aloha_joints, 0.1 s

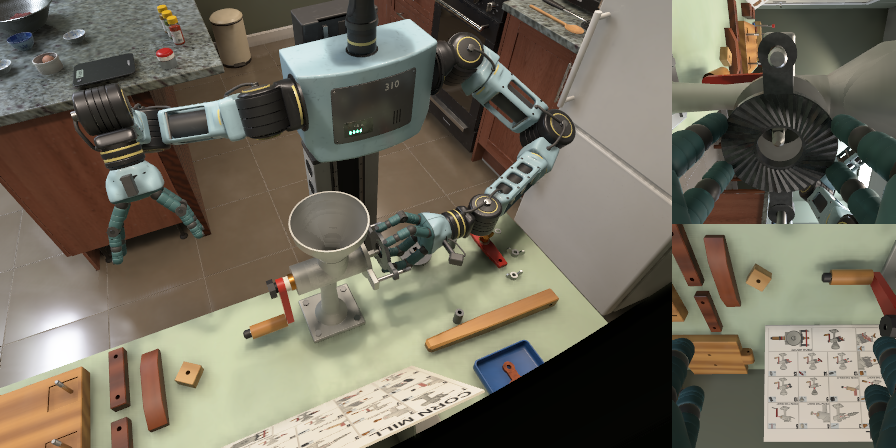R joints 116 122 -73 125 100 -100 -86, 300 -489 292, 50 0 -87, 0 100 0, 112, tips 19 -66 131, 19 66 131, -19 66 131, -19 -66 131. L joints 51 40 -76 110 -27 24 -95, 389 -102 172, -2 -100 1, -2 1 100, 65, tips 18 38 131, 19 -44 131, -19 -43 131, -19 38 131. Torso joints 702. Base. Camera 835 -348 832, -62 21 -76, 37 93 -5
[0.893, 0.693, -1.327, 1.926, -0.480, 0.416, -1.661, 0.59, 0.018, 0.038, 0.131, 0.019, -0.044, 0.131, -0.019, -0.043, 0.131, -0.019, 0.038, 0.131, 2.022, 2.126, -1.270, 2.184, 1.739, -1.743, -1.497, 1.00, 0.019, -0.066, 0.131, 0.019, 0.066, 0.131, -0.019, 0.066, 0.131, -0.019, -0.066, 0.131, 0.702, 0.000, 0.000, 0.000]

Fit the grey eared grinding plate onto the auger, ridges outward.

[0.925, 0.601, -1.368, 1.891, -0.509, 0.342, -1.634, 0.45, 0.019, 0.027, 0.130, 0.020, -0.027, 0.130, -0.018, -0.025, 0.130, -0.018, 0.026, 0.129, 2.022, 2.127, -1.269, 2.185, 1.740, -1.744, -1.497, 1.00, 0.019, -0.066, 0.131, 0.019, 0.066, 0.131, -0.019, 0.066, 0.131, -0.019, -0.066, 0.131, 0.702, 0.000, 0.000, 0.000]
